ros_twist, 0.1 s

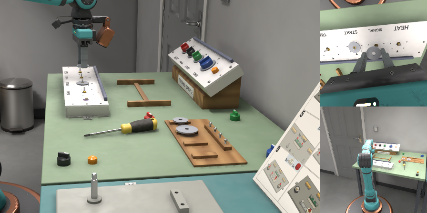R 349 244 94, 1 -1 -100, -46 89 -1, 41. Base. Camera 775 -1249 448, -10 95 -31, 99 11 4

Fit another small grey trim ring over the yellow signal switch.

twist: {linear: {x: -0.009, y: 0.008, z: -0.020}, angular: {x: 0.00, y: 0.00, z: 0.00}}
gripper: {position: 0.031}
cmd_vel: {linear: {x: 0.000, y: 0.000}, angular: {z: 0.00}}
